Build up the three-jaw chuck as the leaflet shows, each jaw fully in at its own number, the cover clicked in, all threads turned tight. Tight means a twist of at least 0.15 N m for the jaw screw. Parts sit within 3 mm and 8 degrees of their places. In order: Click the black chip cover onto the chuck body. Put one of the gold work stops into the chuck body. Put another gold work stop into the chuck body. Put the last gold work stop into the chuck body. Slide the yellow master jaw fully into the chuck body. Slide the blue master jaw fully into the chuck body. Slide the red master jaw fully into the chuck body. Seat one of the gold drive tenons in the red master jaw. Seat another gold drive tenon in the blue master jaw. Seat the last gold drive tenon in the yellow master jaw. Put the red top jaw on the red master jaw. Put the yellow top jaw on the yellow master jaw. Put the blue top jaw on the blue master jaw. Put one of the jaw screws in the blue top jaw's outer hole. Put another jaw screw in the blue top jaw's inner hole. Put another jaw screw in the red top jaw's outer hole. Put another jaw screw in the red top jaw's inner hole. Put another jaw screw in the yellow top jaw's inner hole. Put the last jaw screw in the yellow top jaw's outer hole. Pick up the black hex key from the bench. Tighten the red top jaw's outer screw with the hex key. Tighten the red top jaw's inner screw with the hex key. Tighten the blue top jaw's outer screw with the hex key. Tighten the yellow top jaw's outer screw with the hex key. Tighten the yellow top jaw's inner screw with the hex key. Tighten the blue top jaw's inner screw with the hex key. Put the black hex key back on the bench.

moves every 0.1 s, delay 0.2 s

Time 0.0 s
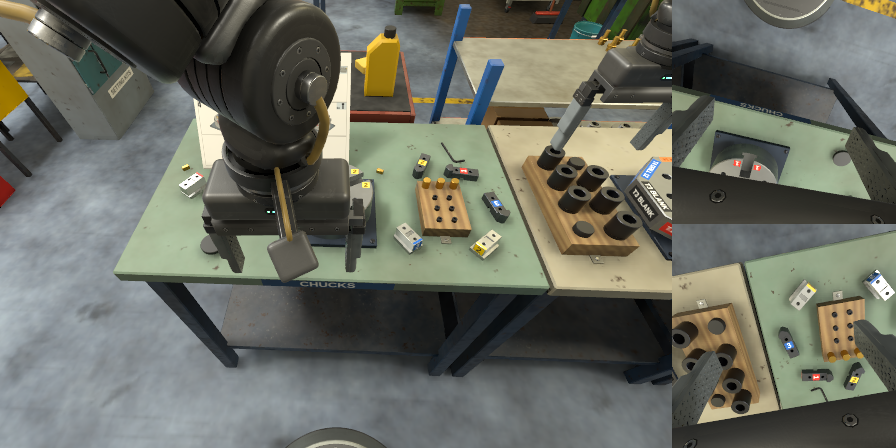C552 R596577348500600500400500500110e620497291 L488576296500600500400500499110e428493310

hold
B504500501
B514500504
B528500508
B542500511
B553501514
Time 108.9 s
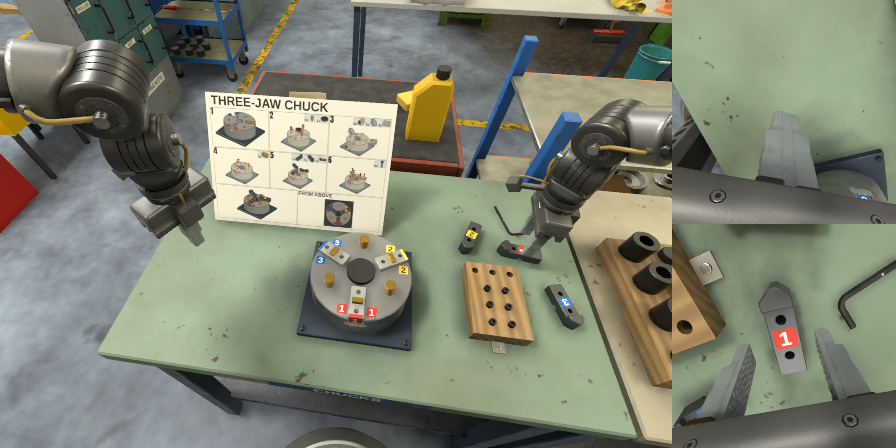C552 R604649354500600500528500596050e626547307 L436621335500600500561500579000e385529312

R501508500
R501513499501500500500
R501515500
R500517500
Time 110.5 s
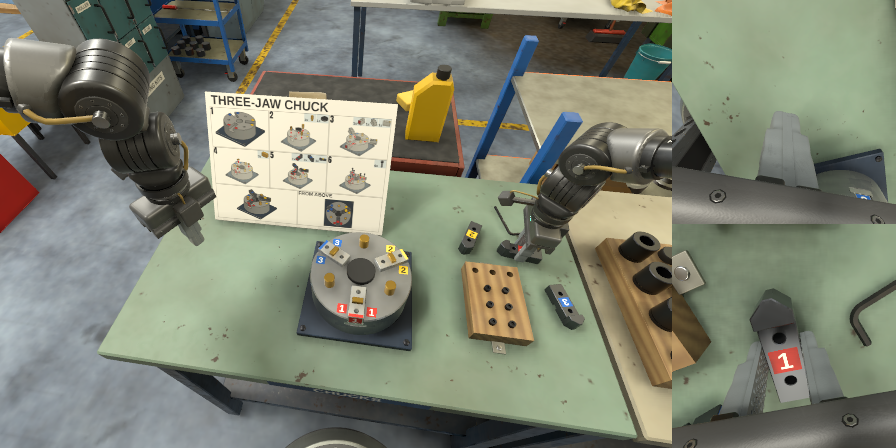C552 R605659354500600500529500596028e624554308 L436621335500600500561500579000e385529312

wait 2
R498493499
R495486498500502500500
R486479497500506500500
R475474494500510500500
R463471491500514500500
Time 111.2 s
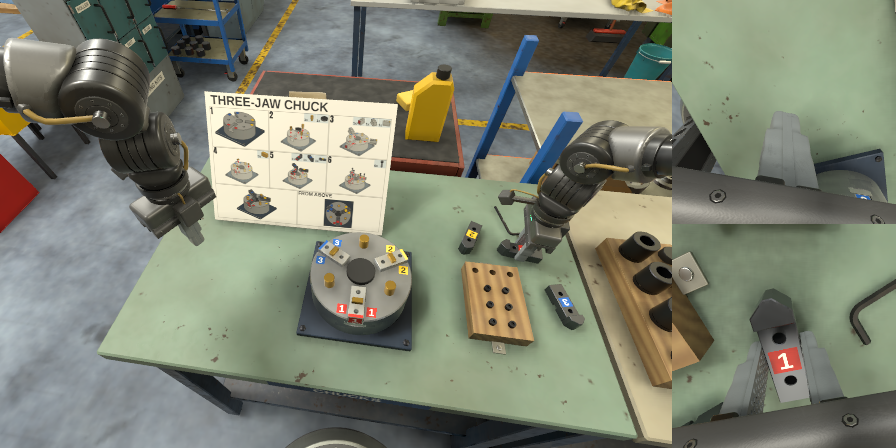C552 R604656354500600500530500595028e625551307 L435621335500600500561500579000e384529312

R456467489500517500500
R451466488500519500500e488481509
R451465488500519500500
R450466487500520500500
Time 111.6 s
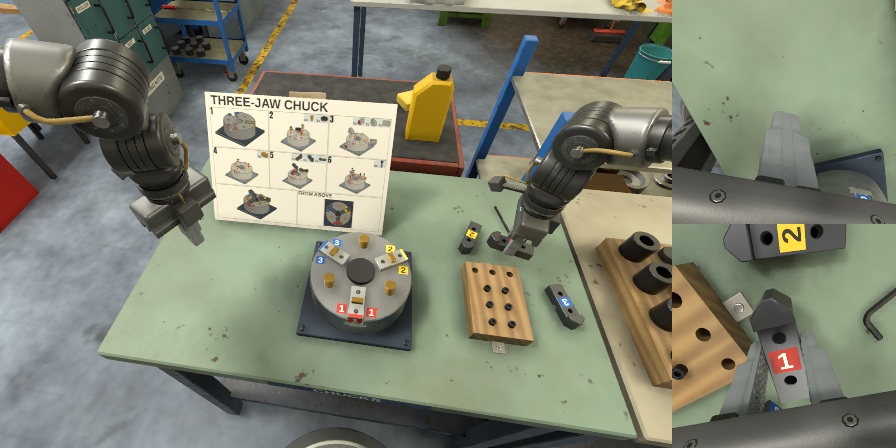C552 R592647351500600500546500589028e624547309 L435621335500600500561500579000e385529312

R450469485500520501500
R449472483500521501500e475481514
R448476481499522500500e470477516
R447481479499523500500e466481517
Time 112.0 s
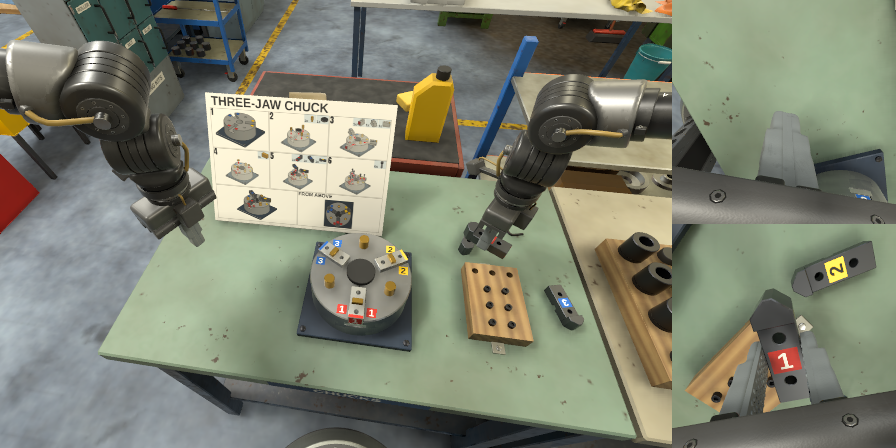C552 R571634345500600501570499572028e615540314 L436622335500600500561500579000e385529312

R445485477500523500500e464487517
R445490475500523500500e459486517
R446495473500523500500e454489517
R447499471500524500500e453495516
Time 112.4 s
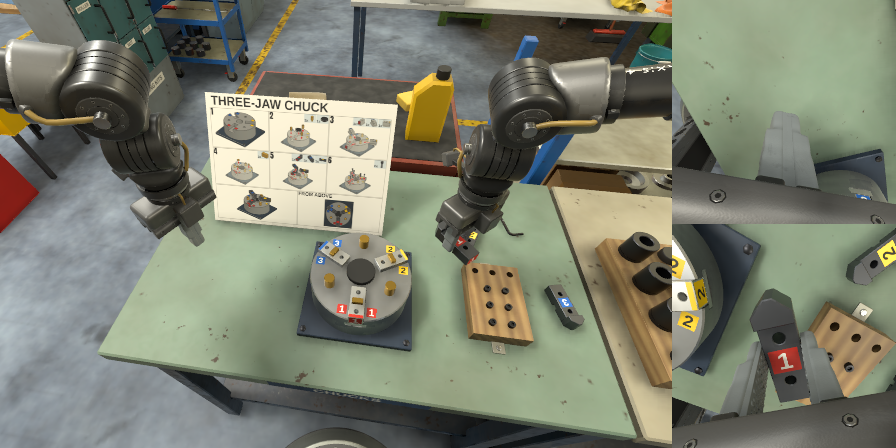C552 R550627337500600501588499548028e601533321 L436622335500600500561500579000e385529312

R447501471500524501500e452502514
R448504472500524501500e449506512
R449506472500523501500
R454507475500521500500
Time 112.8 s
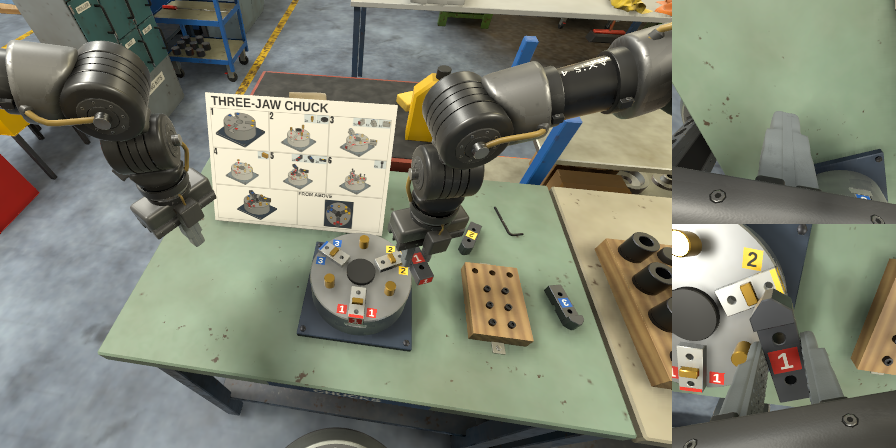C552 R532627328500600500597500522028e587532326 L436622335500600500561500579000e385529312

R461506479500517500500
R471506484500513500500
R480505489500509501500
R490502494500506501500
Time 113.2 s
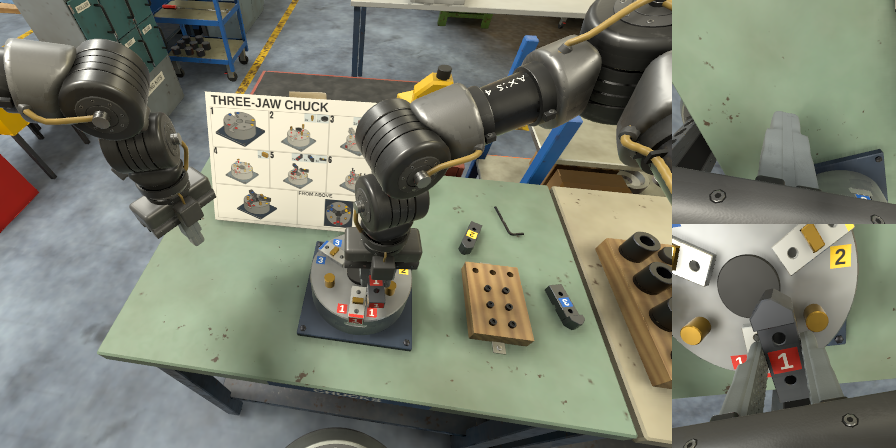C552 R513630317500600500600500493028e565536329 L436621335500600500561500579000e385529312

hold
hold
hold
R500499500
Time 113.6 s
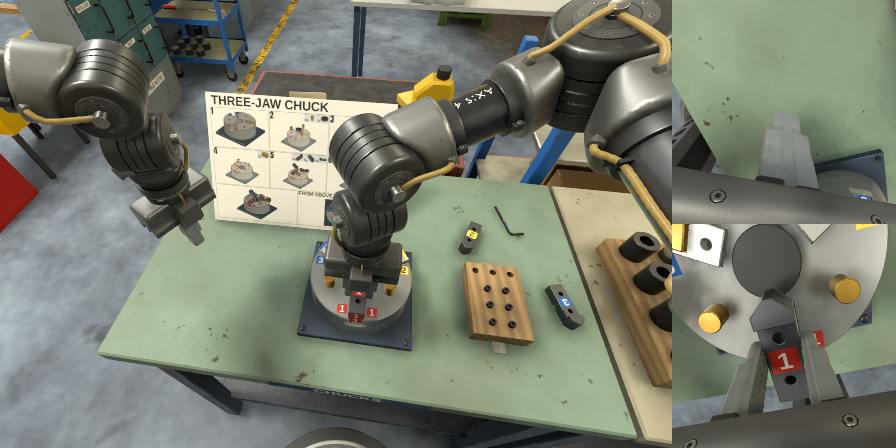C552 R509631315500600500599501485028e562538329 L436621335500600500561500579000e385529312

R500501500
R500504499500500499500
R500506499
R500507499
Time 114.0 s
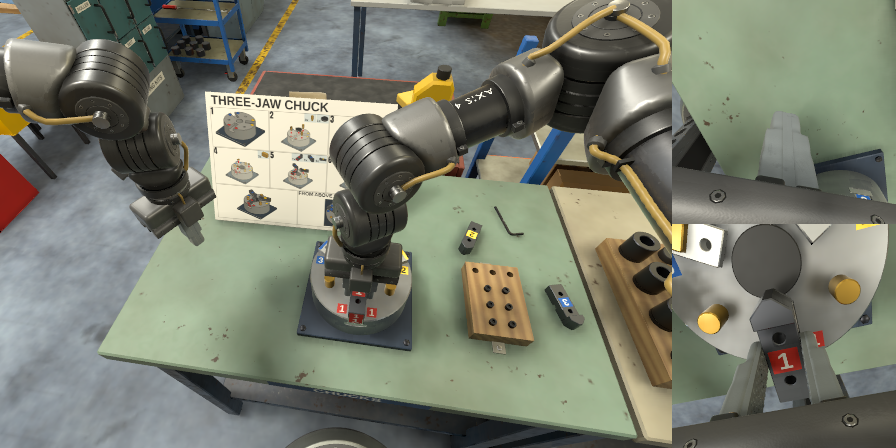C552 R509632315500600500599500486028e562538329 L436621335500600500561500579000e385529312

R500507500
R500507499
R500505499
R500502499
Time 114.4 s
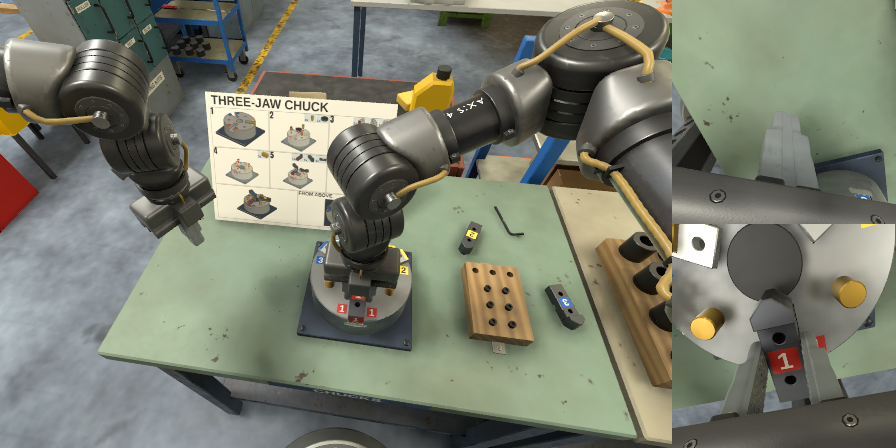C552 R509635315500600500599500486028e561541330 L436621335500600500561500579000e385529312

R500500500
hold
hold
R500501500500500500510
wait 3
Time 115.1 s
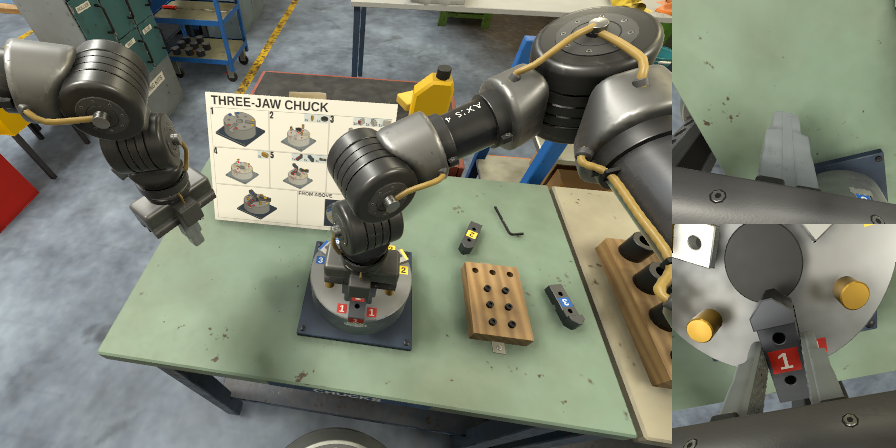C552 R509636315500600500599500486028e561542330 L436621335500600500561500579000e385529312

hold
hold
R501497500
R501491500
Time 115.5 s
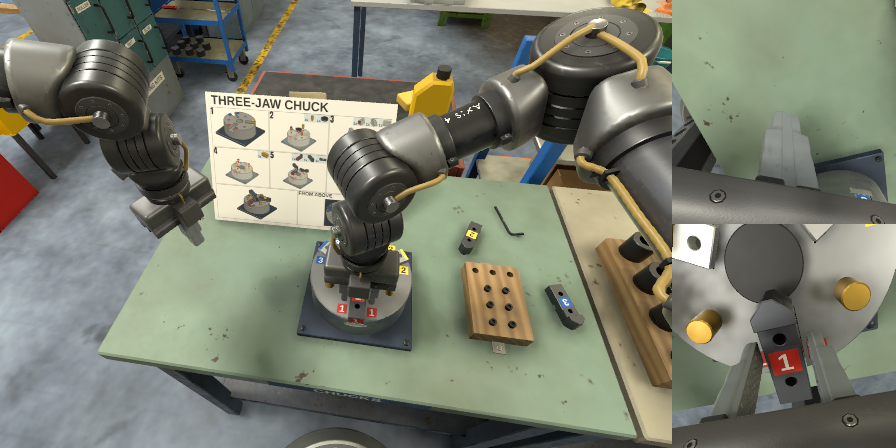C552 R509636315500600500599500486038e561542330 L436621335500600500561500579000e385529312

R502483501500500500512e502480498
R504476502e503469496
R514477509500502500500e514468495
R528483519500505500500e530478495
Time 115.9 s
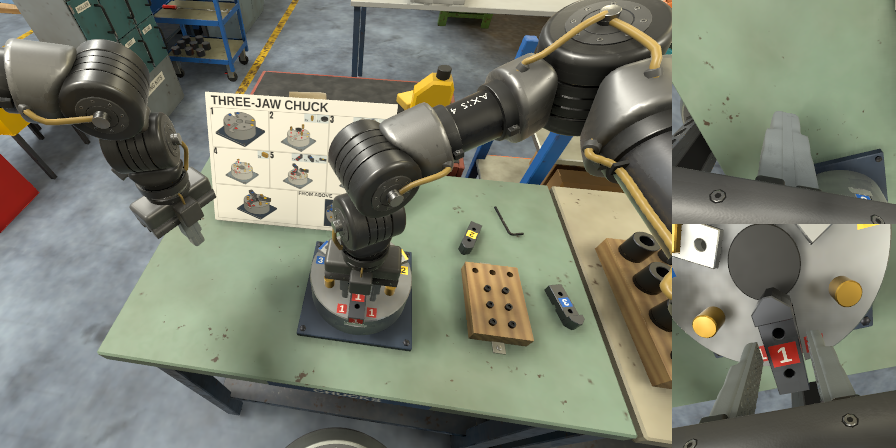C552 R509631315500600500599500486043e562536329 L436622335500600500561500579000e385529312

R540491528500507500500e543488495
R547497532500508500500
R547504533499508500500
R547510532499508500500
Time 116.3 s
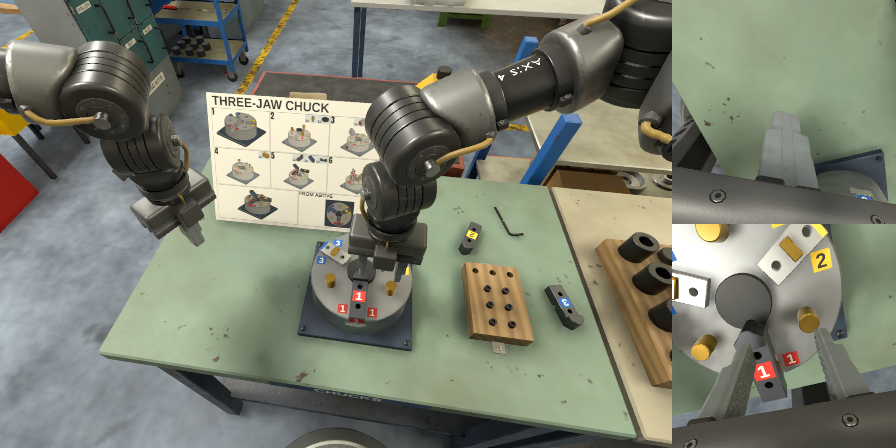C552 R520626323500600501598500479050e572530328 L436622336500600500561500579000e385529313

R544515531500507500500
R544518531501507500500
R544520531501507500500
R545521530500508500500
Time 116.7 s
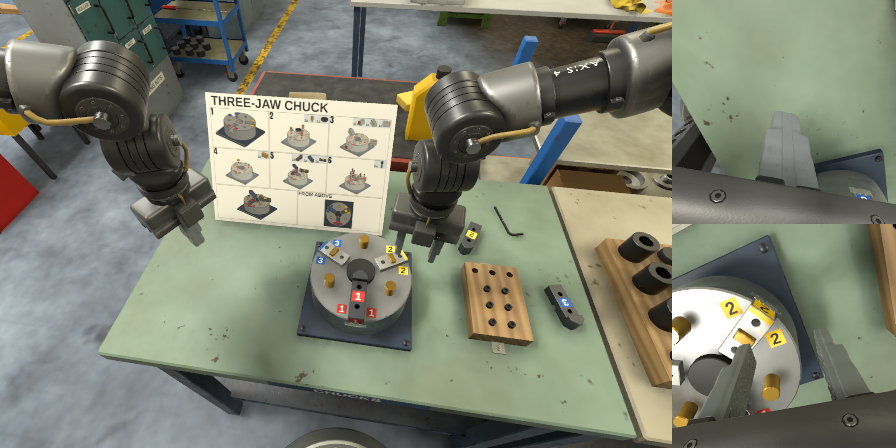C552 R538630336500600500595500469050e589532325 L436622335500600500561500579000e385529313

R545521531500508500500
R544521531500508500500
R543520531501507500500
R543520530501507499500
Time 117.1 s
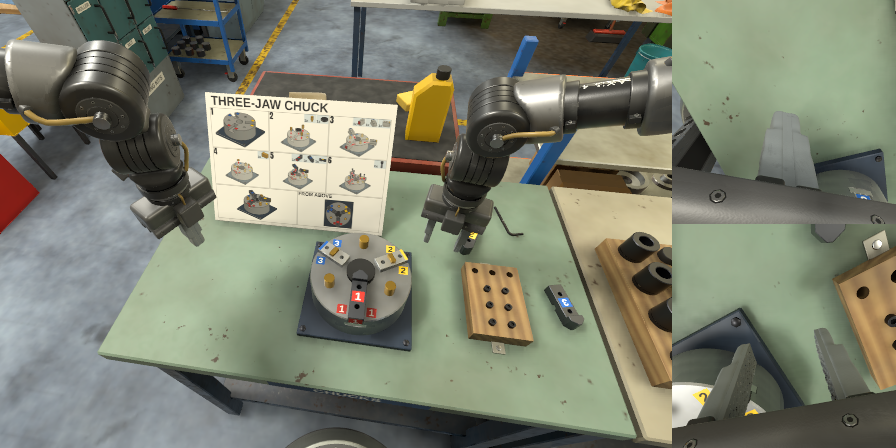C552 R557639349499600499591500459050e602540321 L436622335500600500561500579000e384529312

R541518529501507500500
R536516525500506500500
R528513520500505500500
R520510515
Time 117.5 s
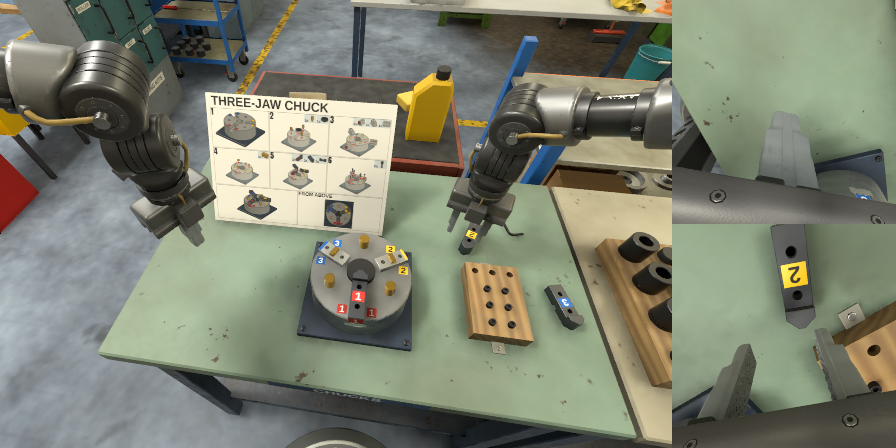C552 R573647360500600499587500450050e607546320 L436622335500600500561500579000e385529312

R513506510501502500500
hold
hold
hold
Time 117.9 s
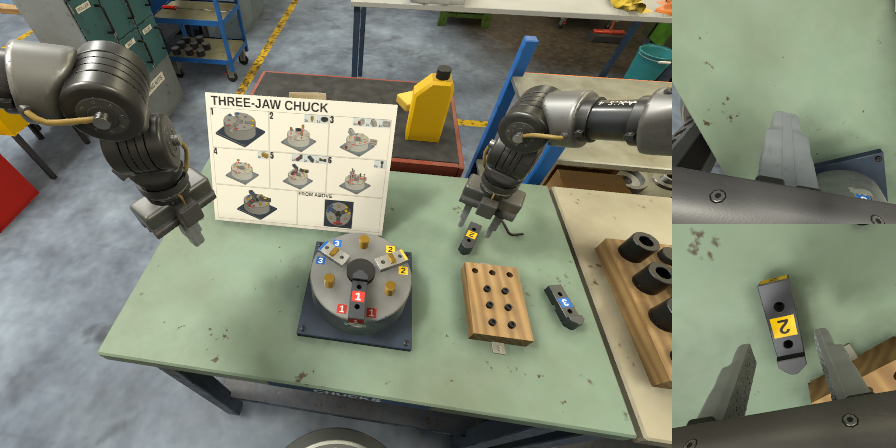C552 R579650364499600500585500448050e607548320 L436622335500600500561500579000e385529312

R500503500
R500507500500501499500
R500512500
R500515500
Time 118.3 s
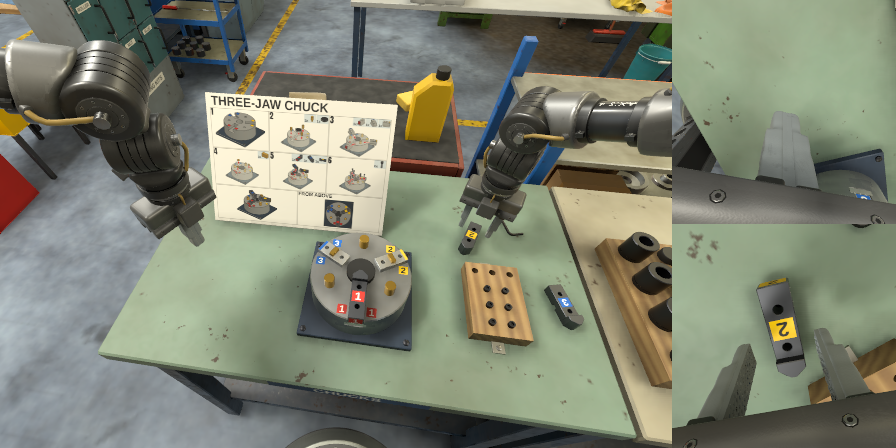C552 R579651365500600500585500447050e607549320 L436622335500600500561500579000e385529313

R500517500
R500517500
R500513500
R500509500
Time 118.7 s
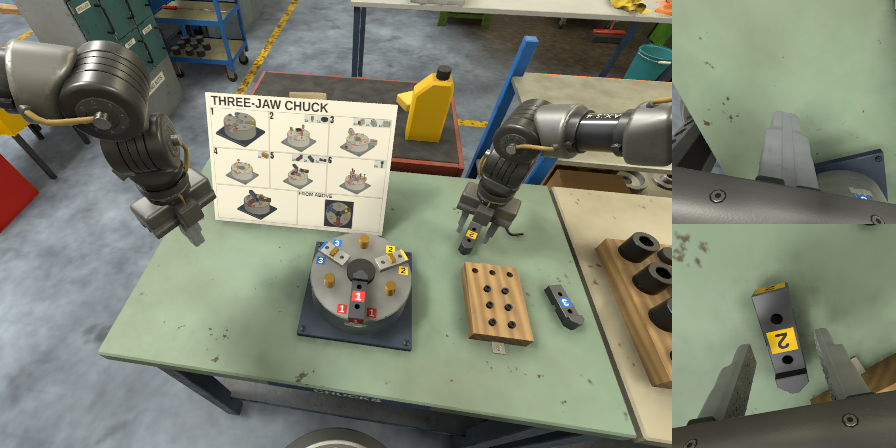C552 R579657365500600500585500447050e605553321 L436622335500600500561500579000e385529312

R500505500
hold
hold
R500499500501500500460
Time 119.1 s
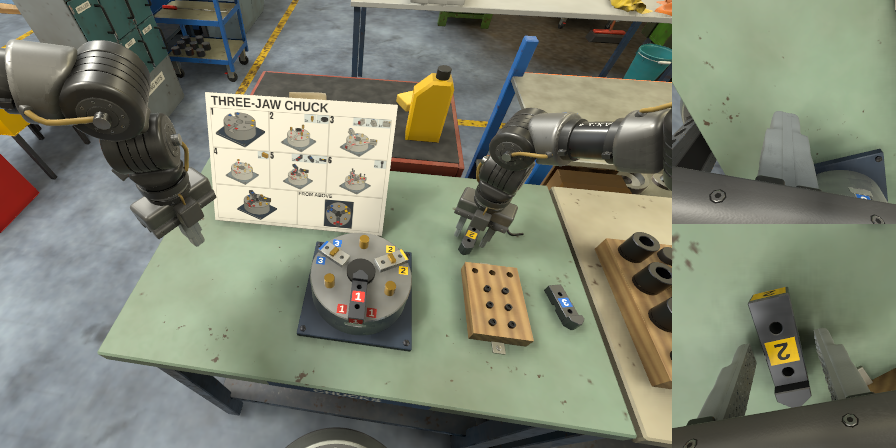C552 R579660365500600500585500447050e605555321 L436622335500600500561500579000e385529312

R500499500501500500460
R500499500500500500460
R500500500500500500460
R500500500500500500468
hold
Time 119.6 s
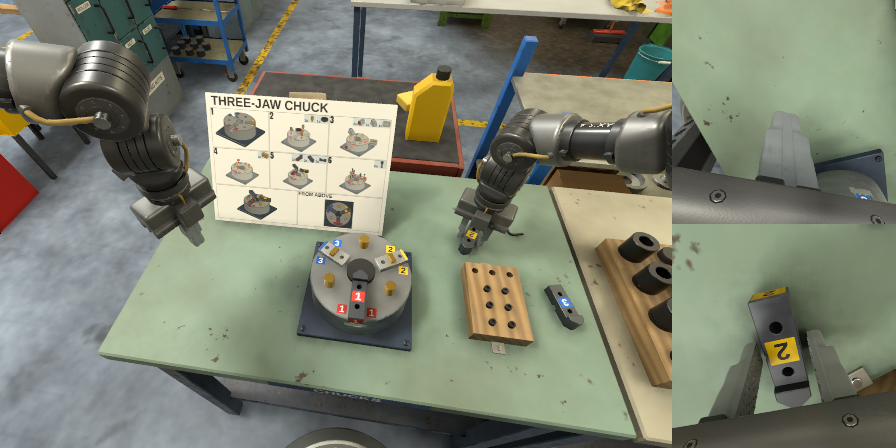C552 R579659365500600500585500447028e605555321 L436622335500600500561500579000e385529313

hold
hold
R498493499
R495486497500502500500
R486479493500505500500
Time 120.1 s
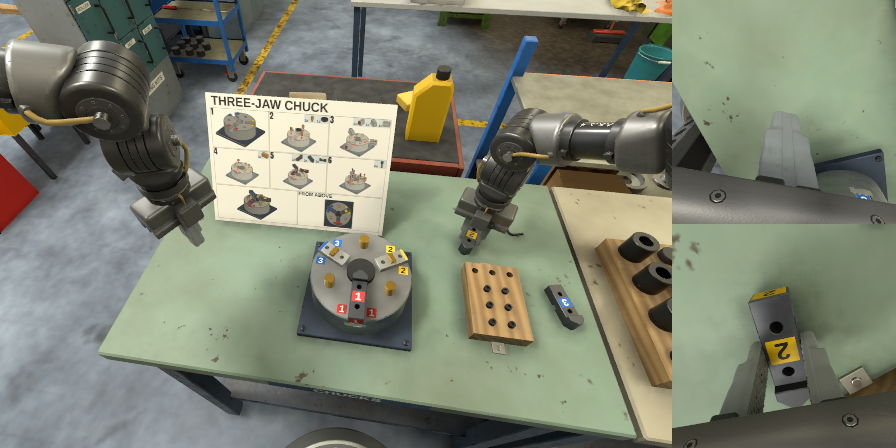C552 R579659364500600500585500447028e605555321 L436622335500600500561500579000e385529312

R476475487500508500500e499482501
R465470481500511500500
R459466478500514500500
R455465476499515500500
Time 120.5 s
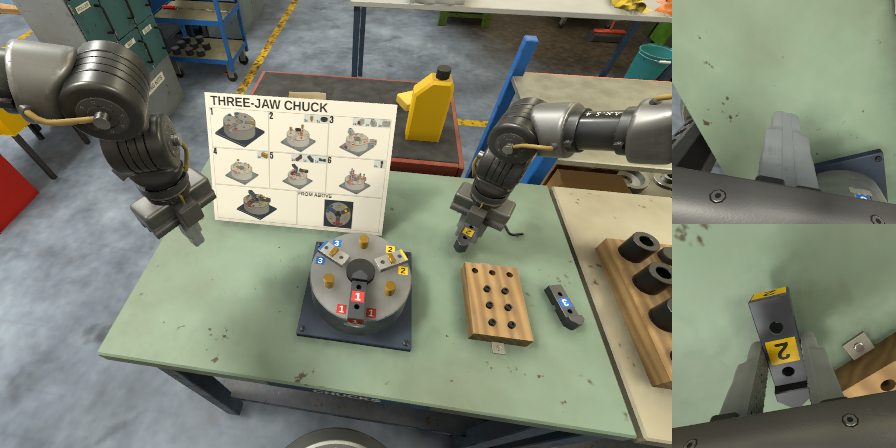C552 R571650360500600501579500439028e605549321 L435622335500600500561500579000e384529312

R454465476499515500500
R454465476500515500500
R452467475500516500500e476482508
R451473474500517501500e471477508
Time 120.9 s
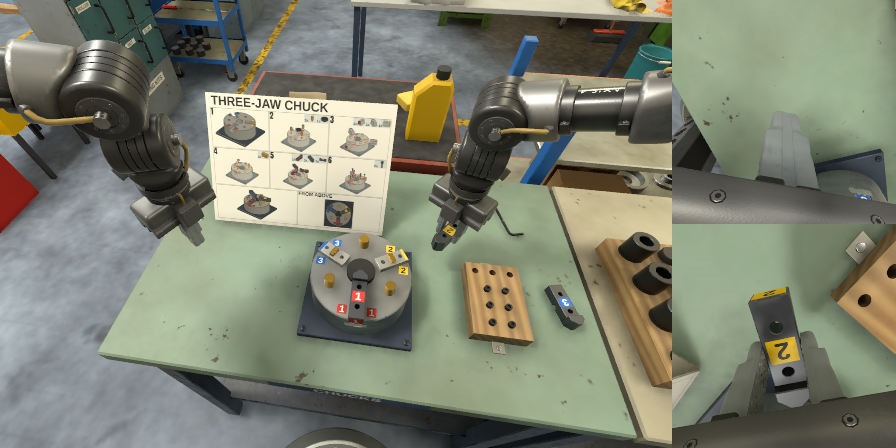C552 R554637351501600500566500424028e600543322 L436622335500600500561500579000e385529312

R448480473499517501500e463481510
R453490475499516500500e466490509
R460498479500514500500e469500508
R471504484500510500500e477504506
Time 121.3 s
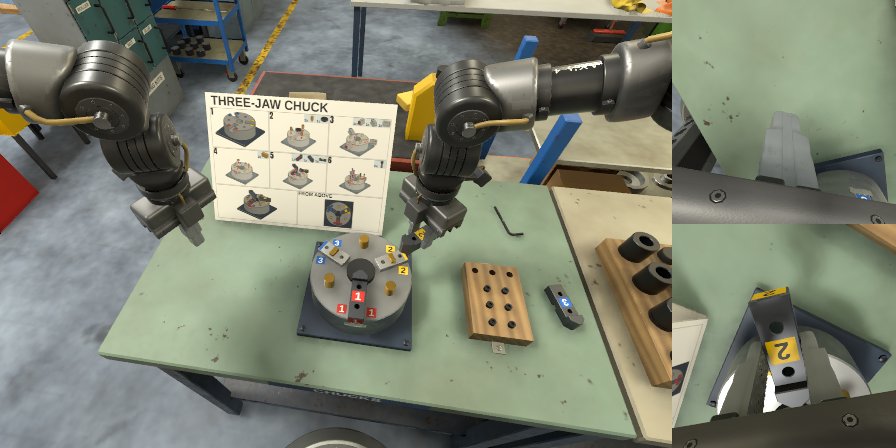C552 R535630341500600500547500412028e588536326 L436622335500600500561500579000e385529313

R479503489500507501500
R488502494500504501500
hold
hold
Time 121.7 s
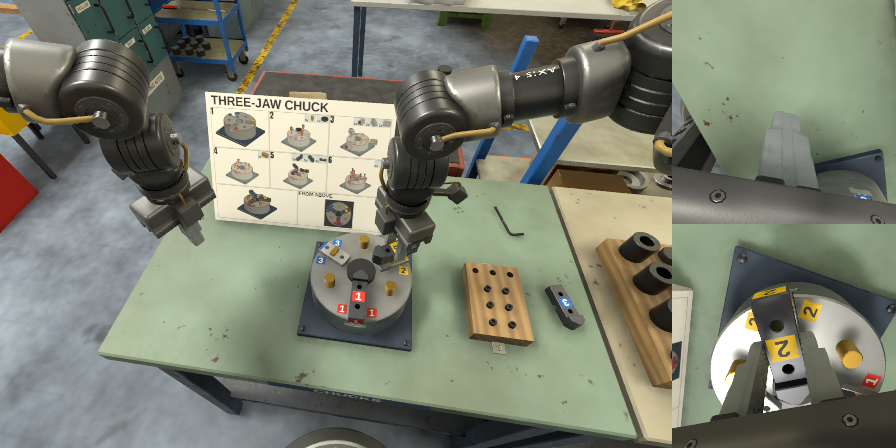C552 R526631337500600500537500407028e581538328 L436622335500600500561500579000e385529312

hold
R501501500500500499500
R501503500
R500505499
R500505499
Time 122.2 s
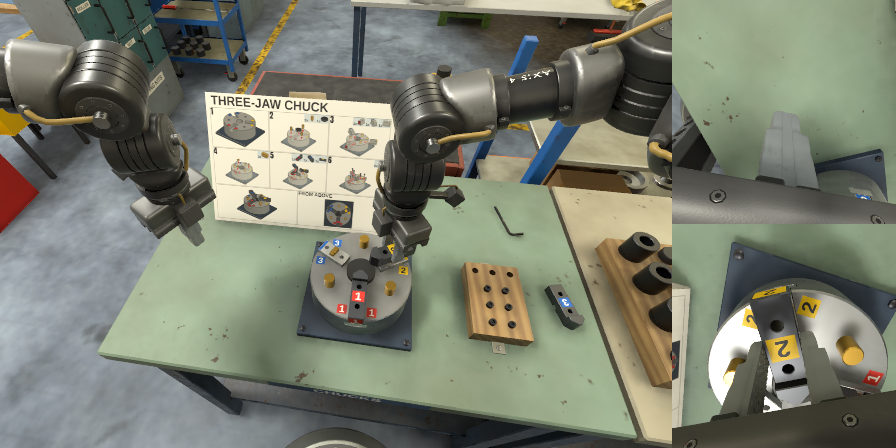C552 R526632336500600500537500407028e580538328 L436622335500600500561500579000e385529312

R500505500
R500505500
hold
hold
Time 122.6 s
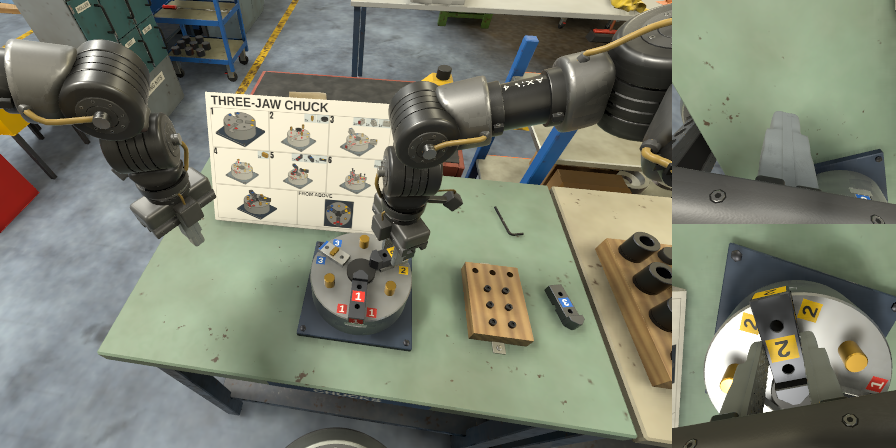C552 R526634337501600500537500407028e580540328 L436622335500600500561500579000e385529312

hold
R500501500500500500510
hold
hold
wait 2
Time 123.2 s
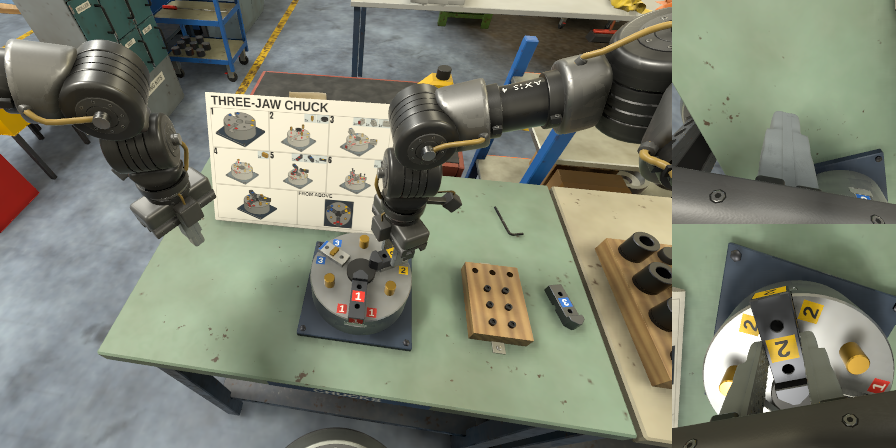C552 R526635337501600500537500407037e580541329 L436622335500600500561500579000e385529313

hold
R500496499 L498499500
R500490499 L495499501
R503483499500499500512e502482497 L491500502
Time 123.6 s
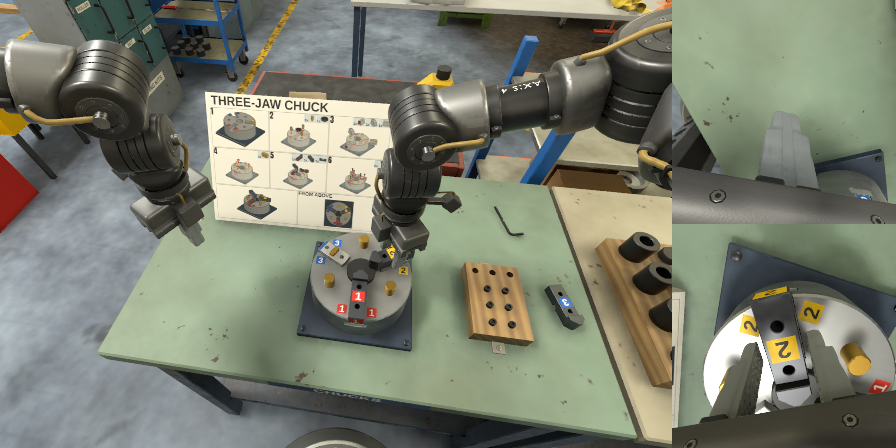C552 R526635337501600500537500407038e580541328 L436622335500600500562500579000e385529312

R507478499500498500500e505472495 L490500502
R520481497500493500500e516472492 L490500501
R537490493500485500500 L491499501
R552502490500479500500 L493500501
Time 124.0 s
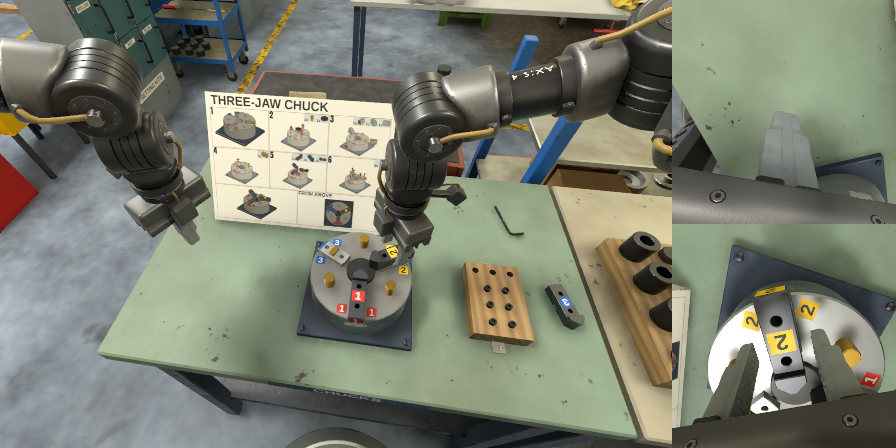C552 R527628336501600500539500408050e582532327 L432621336500600500562500579000e382529311

R559507490500477500500 L497499502
R559511490500477500500 L500499501
R558513490499476500500
R557515489499476500500
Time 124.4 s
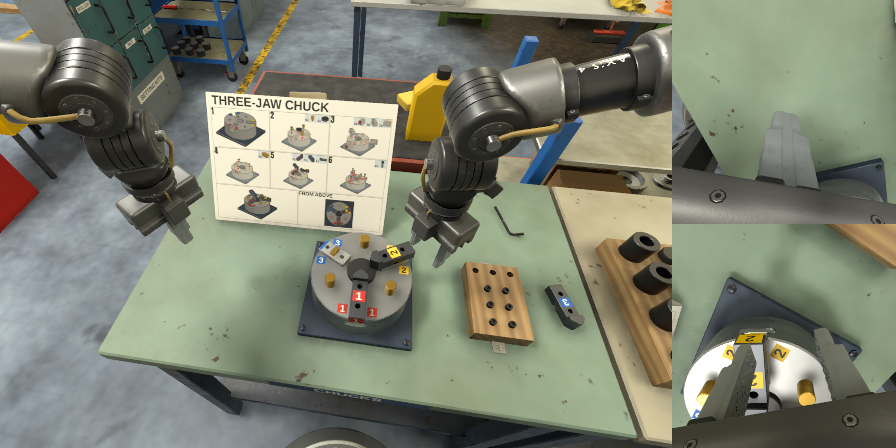C552 R546629333500600501562500422050e601532320 L430621337500600500561500579000e381529310

R557516490500477500500
R557517489500477500500
R558517490500477500500
R557517490500476500500
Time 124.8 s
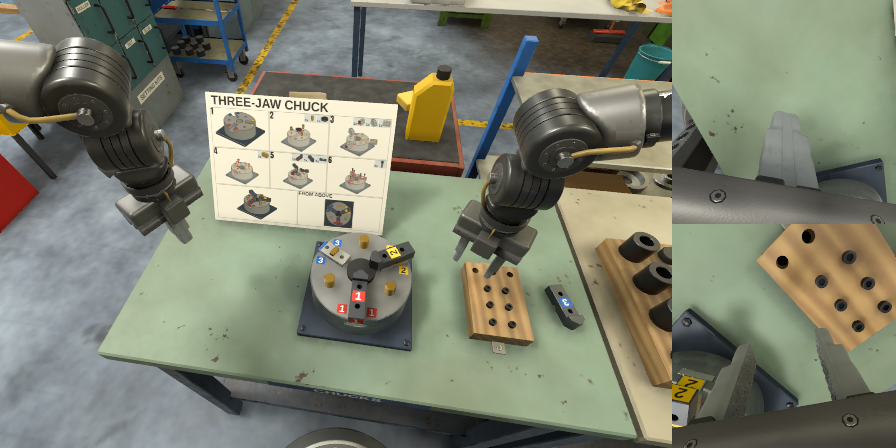C552 R566634330500600500581500441050e617535313 L430621337500600500561500579000e381529310

R557518490500476499500
R556518490500476500500e538519460
R557517490500476500500e535522458
R553516491500478500500
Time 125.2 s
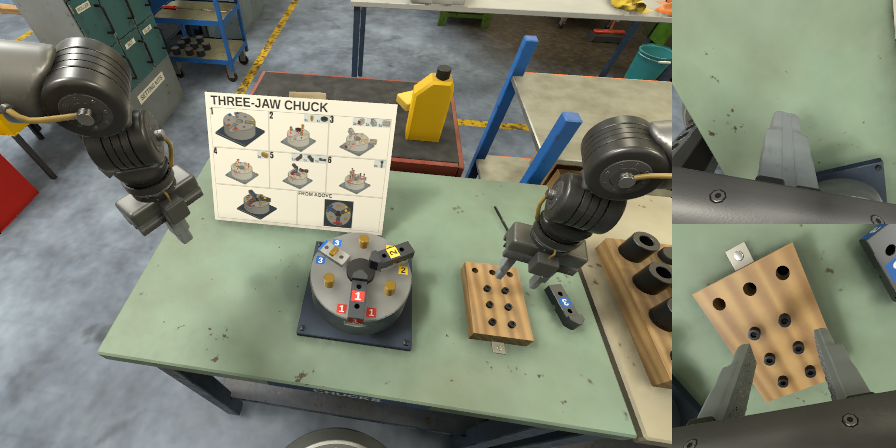C552 R590642325500600500596500473050e637542296 L430621337500600500561500579000e381529310

R547514492500481499500
R536511494501485500500
R526508495501489500500e512508480
R516505497500493500500e508508488
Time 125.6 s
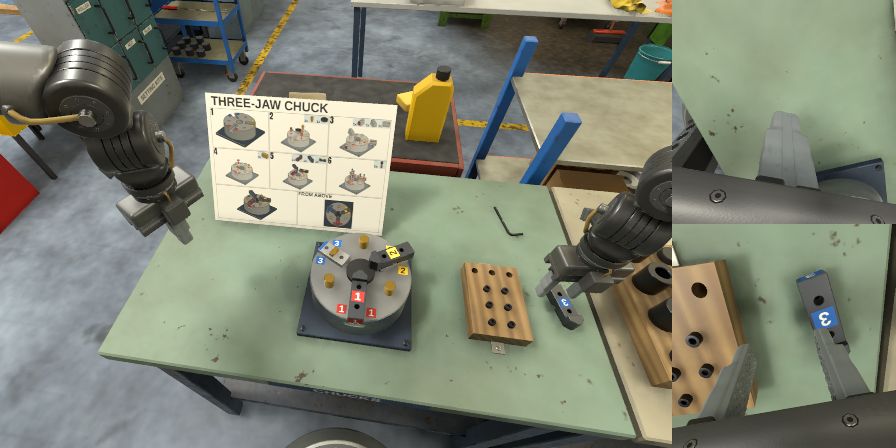C552 R610648322500600500600500500050e646548283 L430622337500600500561500579000e380529310

R508502499500496499500
hold
R500499500
hold
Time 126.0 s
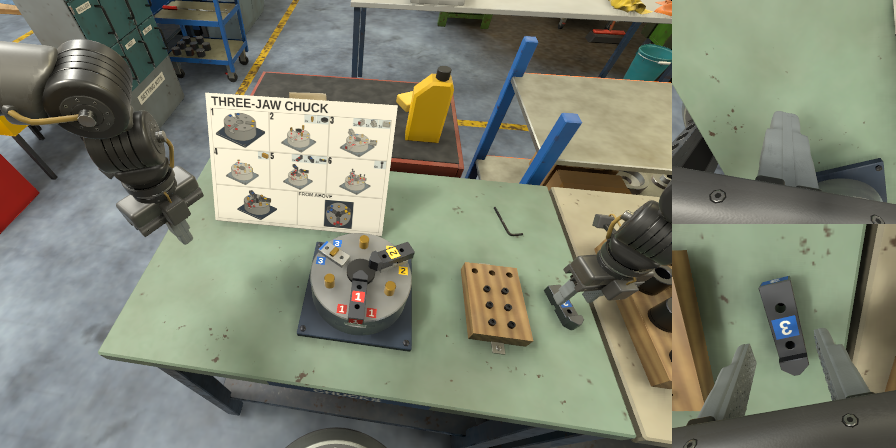C552 R616650321500600500600500509050e648550279 L430622337500600500561500579000e381529310

R500500500
R500504500
R501508500
R501512500
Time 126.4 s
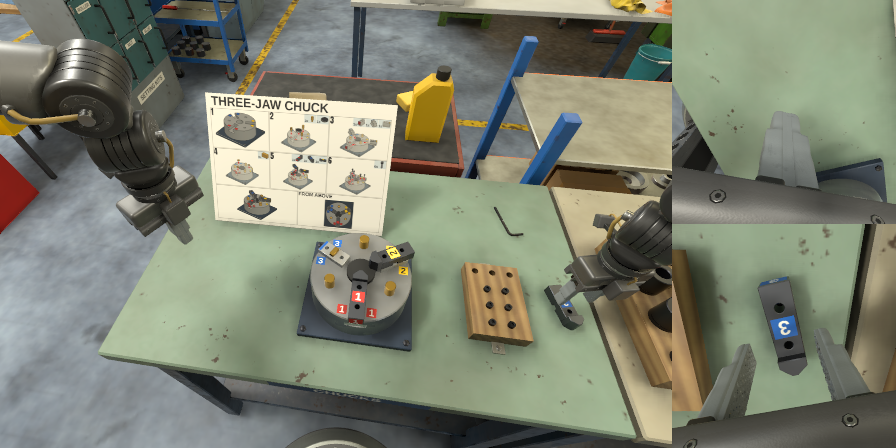C552 R616650321500600500600500509050e648550279 L430622337500600500561500579000e381529310

R501514501
R500516500
R500516500
R500514499
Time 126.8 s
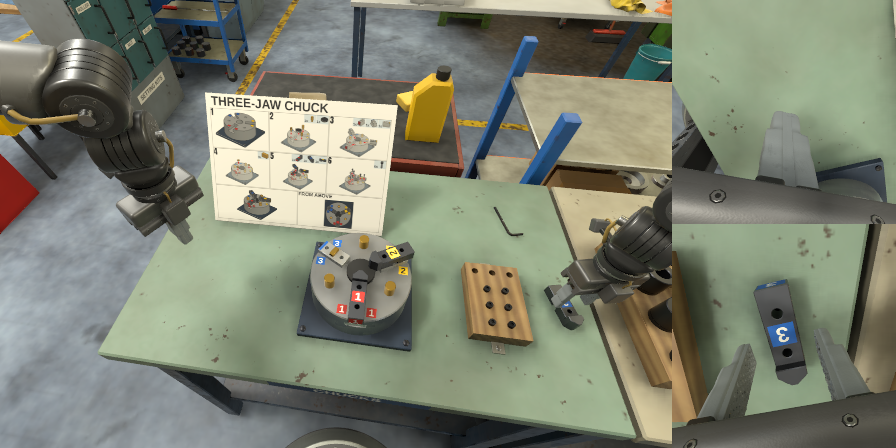C552 R617655321500600500600500509050e647552281 L430622337500600500561500579000e381529310

R500510500
hold
hold
hold
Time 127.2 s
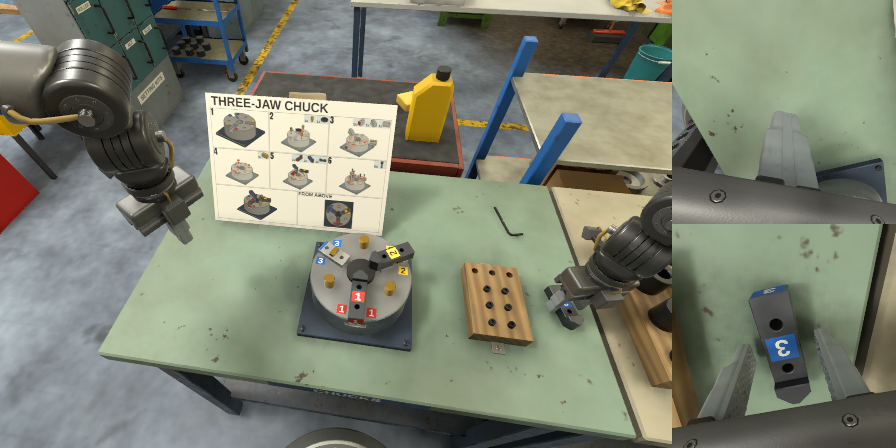C552 R617659321500600500600500509050e647554281 L430622337500600500561500579000e381529310

R500500500500500500460
R500500500500500500460
R500500500500500500460
R500499500500500500460
R500499500500500500470
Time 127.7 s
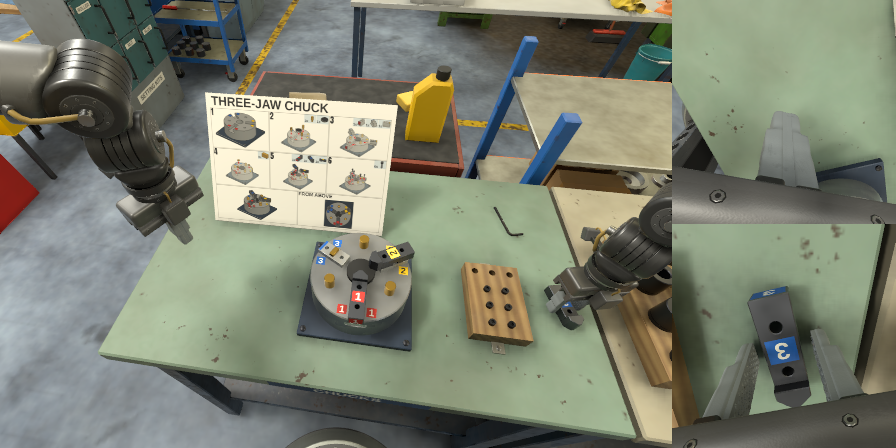C552 R617660321500600500600500509030e647555282 L430622337500600500561500579000e381529310

hold
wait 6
R498492500
R496484500
R488475502500498500500
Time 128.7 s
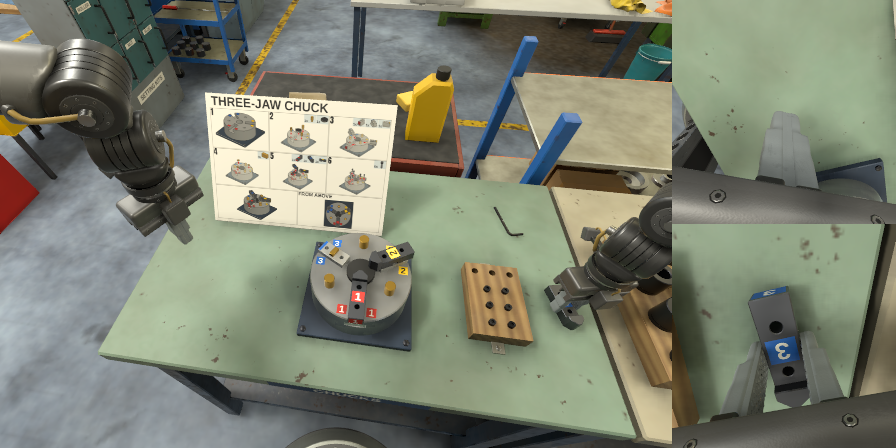C552 R616659321500600500600500509028e647554281 L430622337500600500561500579000e381529310

R480470503500496500500
R469463505500494500500
R463458506500493500500
R459456506500492500500e485476522
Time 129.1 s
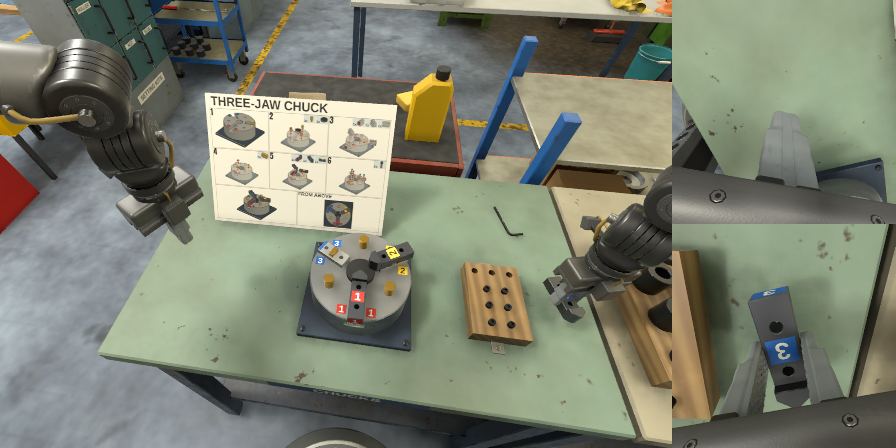C552 R610649322500600500599500513028e646550283 L430622337500600500561500579000e380529310

R457457507500491500500e482474525
R454461507499491500500e476475530
R450465508499490500500e471472533
R447472509500490500500e463470536
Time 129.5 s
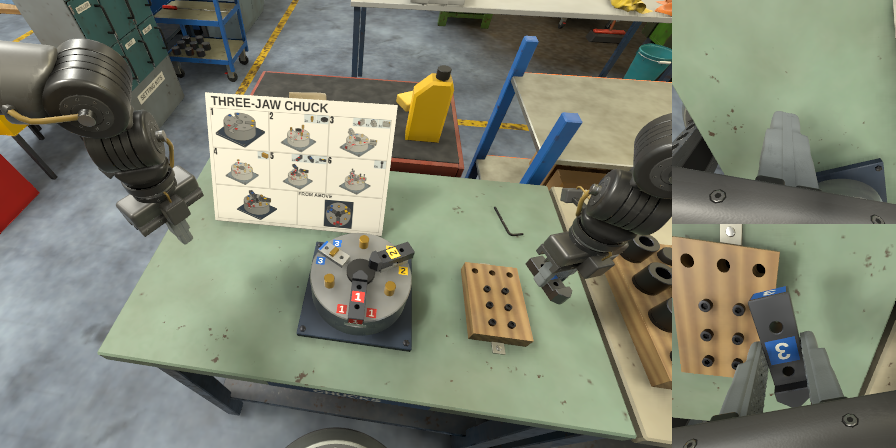C552 R593633325500600500597500525028e639541292 L430622337500600500561500579000e381529310

R443478509500489500500e459475537
R441485509500488500500e453483538
R440492509500488500500e451490537
R440496510500488501500e449493534
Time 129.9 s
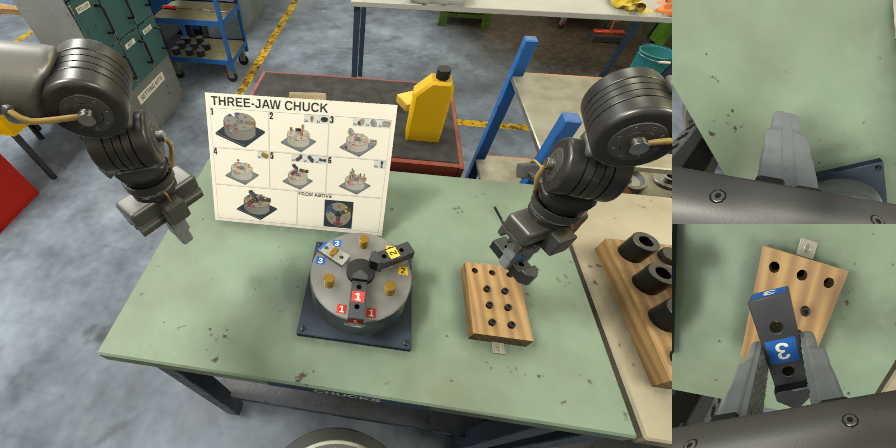C552 R575624328500600500593500536028e628533303 L430622337500600500561500579000e381529310

R441498510500488501500e447498531
R441499510500488500500e446498528
R440499509500488500500e444498525
R440498509500489500500e443498521
